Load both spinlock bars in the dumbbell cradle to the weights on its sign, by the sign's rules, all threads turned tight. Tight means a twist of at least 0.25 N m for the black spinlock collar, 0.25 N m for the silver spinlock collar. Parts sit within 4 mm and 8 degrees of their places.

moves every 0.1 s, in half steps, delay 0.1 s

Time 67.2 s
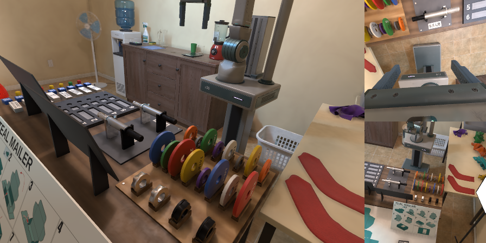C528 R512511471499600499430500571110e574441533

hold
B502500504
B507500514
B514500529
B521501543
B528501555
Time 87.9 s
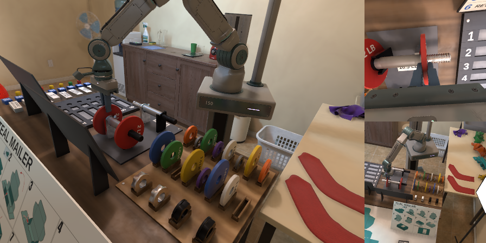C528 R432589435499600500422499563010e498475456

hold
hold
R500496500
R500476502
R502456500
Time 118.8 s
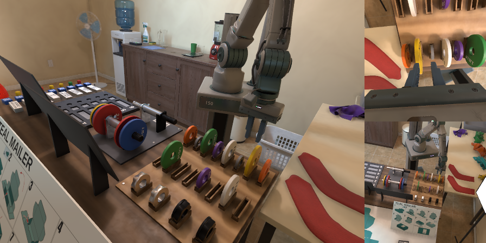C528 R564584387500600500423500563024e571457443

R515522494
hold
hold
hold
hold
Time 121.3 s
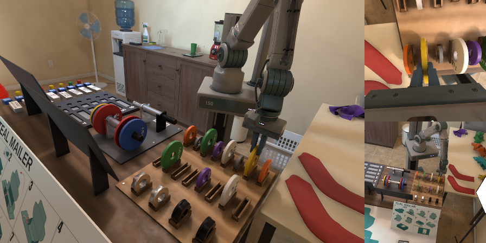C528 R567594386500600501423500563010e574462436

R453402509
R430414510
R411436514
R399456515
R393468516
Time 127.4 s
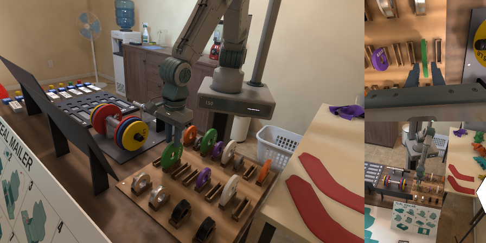C528 R499595390500600501423500563024e539469431

R500512500
hold
hold
R500498502500500500476
hold
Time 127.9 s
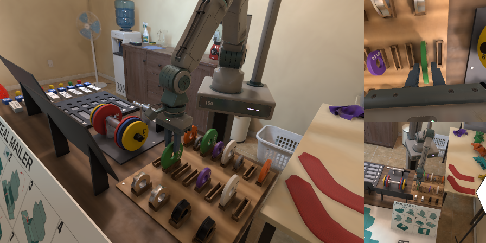C528 R499598390500600501423500563024e537471429

R500500500
hold
R500496500
R500472500
R497444503
R490418519e522456542
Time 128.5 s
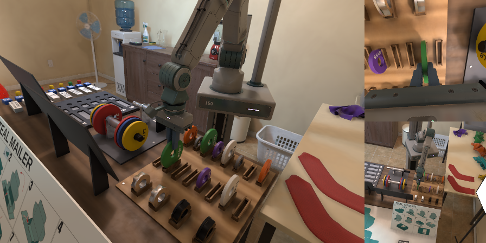C528 R499595390500600501423500563010e538470430

R480406537e521448555
R468414557
R457434573
R452452585
R451464589
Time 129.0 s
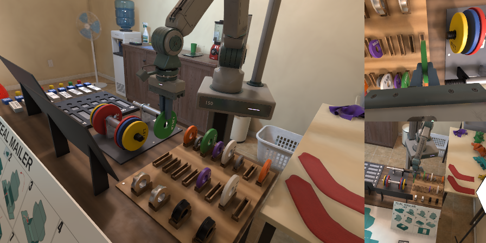C528 R491575404500600500423500563010e541458444

R447474592
R445480593
R447482592
R448482594
R448484594
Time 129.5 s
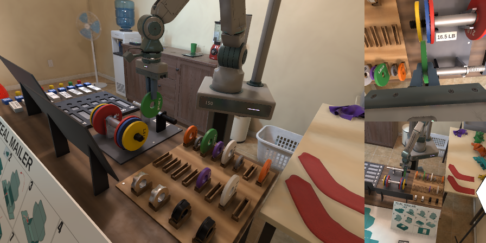C528 R476569429500600501423500563010e535452457

R447484592498500500500
R447484592
R448484594
R447484592
R447484592
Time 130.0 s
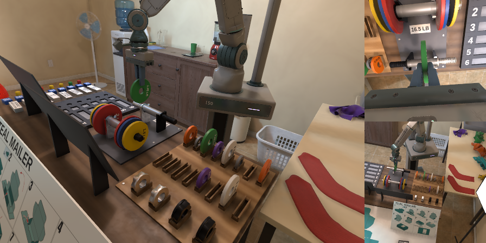C528 R461565454500600500423500563010e529451466

R449484592
R451484589
R458494575
R466512559
R475546543
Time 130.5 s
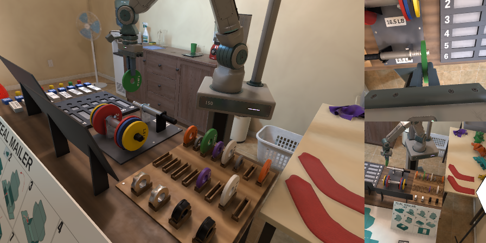C528 R448564477500600500423500563010e520453473

R480576531
R488596519
R496598509
R500582502
R502558500
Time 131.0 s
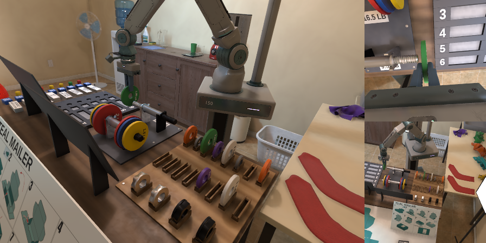C528 R444587483500600500423500563010e505462472

R502530500
hold
hold
hold
R511496493
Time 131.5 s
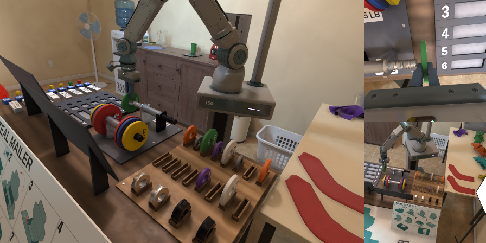C528 R444593483500600501423500563010e500467472

R522496487
R525496484
R525496482e515492486
R529496475e519492483
R538496469e523488484
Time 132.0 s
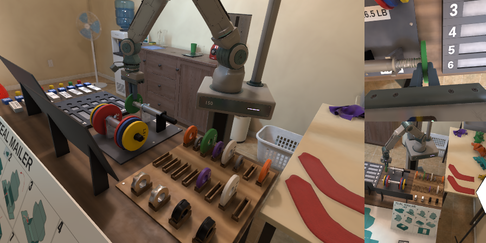C528 R449593479500600501423500563010e502465470

R543496464
R543496464
R536496469
R526496480
R512496491
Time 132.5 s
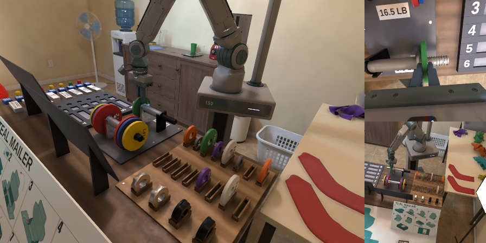C528 R460593471500600501423499563010e509461466

hold
R500498500
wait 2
R500496500
R500500500500500500510
R500500500500500500506
hold
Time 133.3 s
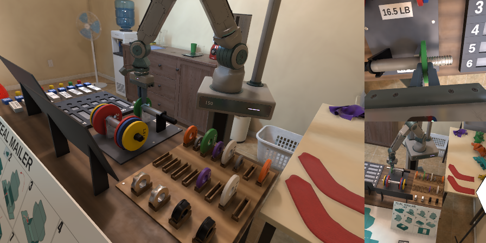C528 R461593470500600501423500563018e510461465

hold
R500486502
R500460502
R509448494
R522450481
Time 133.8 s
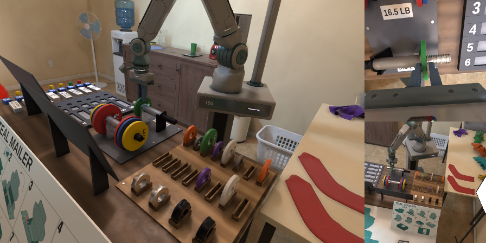C528 R461589470500600500423500563016e513459466

R543462464500500500508
R568474448
R584486436
R587494431
R584500429
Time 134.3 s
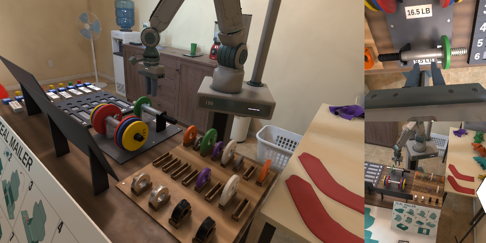C528 R475580459499600500423499563024e528451466

R584504429
R587506431
R587504431
R587504431
R585506431
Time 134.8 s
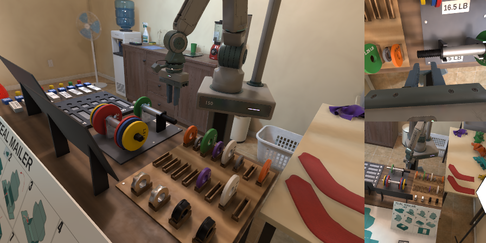C528 R499580440499600500423500563024e542448463

R585508431502500500500e543504472
R587510431e544506467
R585516431e539510466
R581522434e534514461
R566528446e525518457
